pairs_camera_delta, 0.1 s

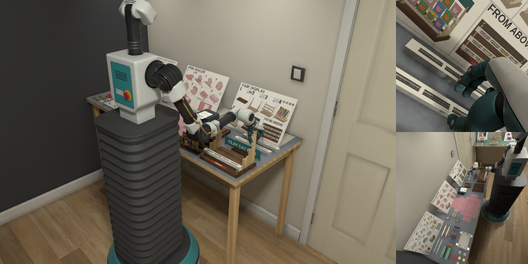R 324 46 1945, 0 88 47, 72 -33 61, 33, tips 15 23 125, 24 71 126, 6 71 125, -10 40 66, -22 40 59. Base. Camera 1798, 0 -88 -47

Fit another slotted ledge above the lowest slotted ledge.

position x=+0 y=+0 z=-2 grip=+1 thumb thumb_x=+0 thumb_y=+0 thumb_z=+0 ring ring_x=+0 ring_y=+0 ring_z=+0 little little_x=+1 little_y=+0 little_z=+0 | base forward=+0 left=+0 turn_left=+0.0
